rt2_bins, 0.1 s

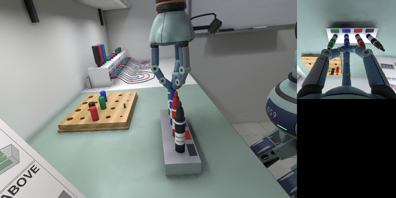R 436 156 153, 0 0 -100, 50 86 0, 1, tips 0 -7 146, 9 5 146, -8 5 146. Base. Camera 475 514 277, 6 -91 -41, -100 -3 -9

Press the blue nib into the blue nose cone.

0 128 128 128 128 128 128 248 128 127 128 130 129 128 125 129 128 128 128 128
